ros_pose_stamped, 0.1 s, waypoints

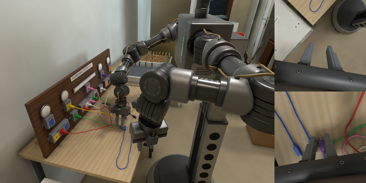R 460 107 860, 7 27 -96, 97 -25 0, 21. L 299 503 1101, 8 -24 -97, -94 -34 0, 32. Base. Camera 297 962 1572, 6 -87 -49, -100 -6 0
right_pose: {position: {x: 0.4603, y: 0.1066, z: 0.8596}, orientation: {x: -0.782, y: -0.607, z: -0.111, w: 0.089}}
right_gripper: {position: 0.0209}
left_pose: {position: {x: 0.2990, y: 0.5034, z: 1.1010}, orientation: {x: 0.811, y: -0.570, z: 0.105, w: 0.076}}
left_gripper: {position: 0.0318}
base: {forward: 0.0000, left: 0.0000, turn_left: 0.000}

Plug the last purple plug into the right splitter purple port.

right_pose: {position: {x: 0.4606, y: 0.1073, z: 0.8424}, orientation: {x: -0.779, y: -0.607, z: -0.125, w: 0.095}}
left_pose: {position: {x: 0.2991, y: 0.5028, z: 1.1012}, orientation: {x: 0.811, y: -0.571, z: 0.105, w: 0.076}}
base: {forward: 0.0001, left: 0.0000, turn_left: 0.000}
